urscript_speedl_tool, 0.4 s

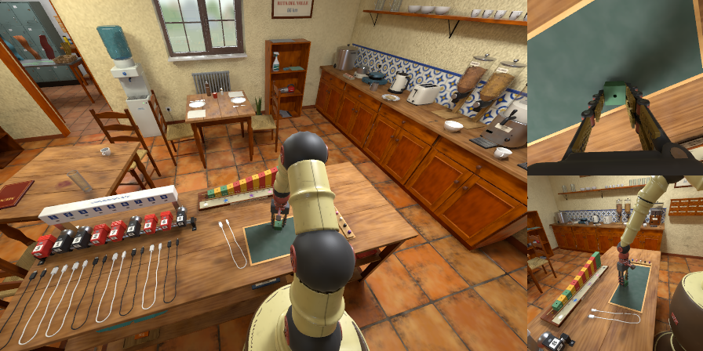R 82 908 579, 0 100 -1, -99 0 13, 39. Base. Camera 947, 0 68 73, 100 0 0

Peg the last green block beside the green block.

speedl(in_tool([-0.001, 0.002, -0.012, 0.00, 0.01, 0.00]), a=5)
rq_move(198)
set_base([0.000, 0.000, 0.000])
